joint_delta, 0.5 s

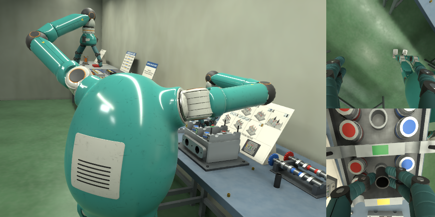R joints 87 64 -67 104 96 -92 -76, 451 -203 1003, -1 1 -100, -70 71 1, 15, tips 0 -16 145, 12 16 146, -12 16 146. L joints 147 100 -106 95 -62 115 -65, 337 429 1256, 0 0 -100, 0 -100 0, 126, tips 0 75 145, 12 -74 147, -12 -74 147. Torso joints 482. Base. Camera -881 -451 1400, 91 33 -24, 36 -93 7

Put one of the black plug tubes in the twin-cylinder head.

R509502507497510487476507t500496501i500505500m500505500 B500500500
